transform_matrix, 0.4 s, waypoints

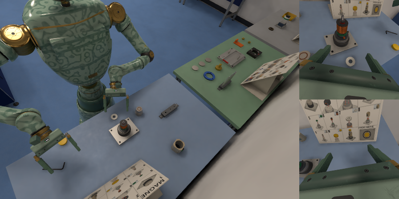R 551 -324 158, 81 13 -57, 15 -99 0, 110. L 432 -8 87, 68 -44 -58, -55 -83 -1, 110. Base. Camera 846 -204 855, -38 42 -82, 63 77 10
right matrix: 0.562 0.151 0.813 0.551 0.083 -0.988 0.126 -0.324 0.823 -0.003 -0.568 0.158; gripper: 0.110
left matrix: 0.479 -0.551 0.683 0.432 -0.328 -0.834 -0.443 -0.008 0.814 -0.012 -0.581 0.087; gripper: 0.110
base: 0.000 0.000 0.000

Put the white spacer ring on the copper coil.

right matrix: 0.562 0.151 0.813 0.550 0.084 -0.989 0.126 -0.324 0.823 -0.003 -0.568 0.159
left matrix: 0.461 -0.581 0.671 0.398 -0.336 -0.814 -0.474 -0.007 0.821 -0.007 -0.570 0.066
